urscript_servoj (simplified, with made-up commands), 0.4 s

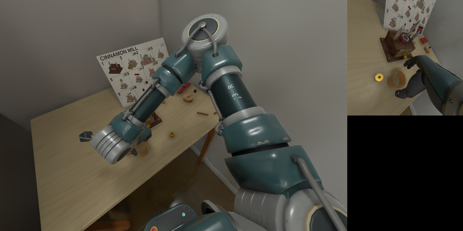R joints 107 13 -117 127 68 -93 148, 407 -1 80, 0 0 -100, 83 -55 0, 78, tips 15 0 124, 24 93 126, 6 93 125, -10 40 66, -22 39 60. Torso joints 677. Base. Camera 124 -32 553, 59 -25 -77, -40 -92 0
servoj([1.8682, 0.2337, -2.0477, 2.2127, 1.1953, -1.6206, 2.5792])
rq_move(48)
set_thumb([0.015, 0.000, 0.124])
set_index([0.024, 0.093, 0.126])
set_middle([0.006, 0.093, 0.125])
set_ring([-0.010, 0.040, 0.066])
set_little([-0.022, 0.039, 0.060])
set_torso([0.677])
set_base([0.000, 0.000, 0.0000])

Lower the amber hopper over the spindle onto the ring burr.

servoj([1.8566, 0.2326, -2.0590, 2.2098, 1.1801, -1.6168, 2.5838])
rq_move(74)
set_thumb([0.015, 0.006, 0.124])
set_index([0.024, 0.089, 0.126])
set_middle([0.006, 0.088, 0.125])
set_ring([-0.010, 0.040, 0.065])
set_little([-0.021, 0.039, 0.059])
set_base([0.000, 0.000, 0.0002])
